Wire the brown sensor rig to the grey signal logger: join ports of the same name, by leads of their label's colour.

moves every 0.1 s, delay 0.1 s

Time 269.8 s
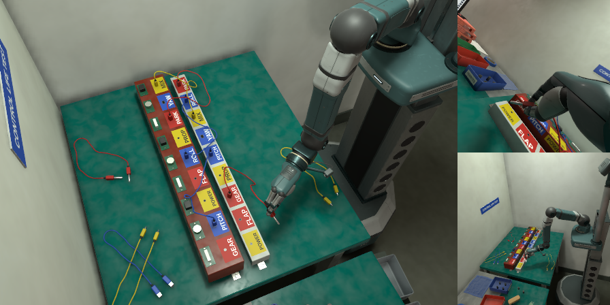C556 R527773384464582456449443435001t515536624i516559626m507544565e566658438

R479490479510494513500
R479491480510495513500t500510497m500501499
R478491480509495514500t500512496i502490497
R478492482510495514500t500510497i501492498m500501498
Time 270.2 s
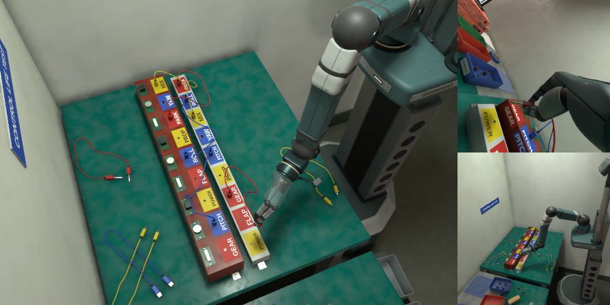C556 R519769376452580464465445424001t515536624i516559626m507544565e566657438

R478494484510495514500t500509497m500500499
R479495485510495514500
R480497487510495514500
R481498488510495514500m500500501
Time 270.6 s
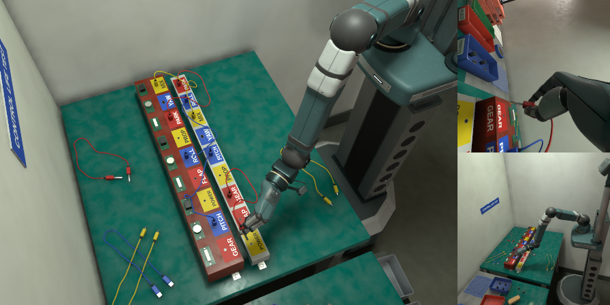C556 R507765367436572472485453413002t514536624i515560626m507545564e565659438

R483500490510495514500
R486503492510495514500
R489505493510495514500
R492511495508496512500
